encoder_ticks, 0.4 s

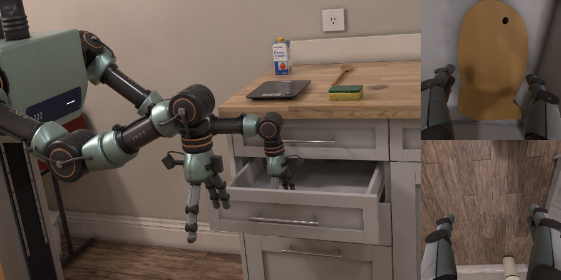R joints 57 0 59 0 -116 -90, 656 -238 871, 0 0 -100, 0 100 0, 126, tips 0 -75 146, 12 74 147, -12 74 147. L joints 39 11 49 7 -85 82, 618 351 645, 6 3 -100, -2 -100 -3, 126, tips 0 73 146, 12 -70 147, -12 -73 146. Torso joints 597. Camera 1132 -1160 1362, -41 86 -30, 91 40 -12
2699,2048,2714,2047,732,1023,126,0,-75,146,12,74,147,-12,74,147,2487,2175,2611,2132,1083,2980,126,0,73,146,12,-70,147,-12,-73,146,597

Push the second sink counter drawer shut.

2700,2048,2713,2047,732,1023,126,0,-75,146,12,74,147,-12,74,147,2474,2178,2790,2136,916,3003,126,0,80,143,12,-78,144,-12,-79,144,597
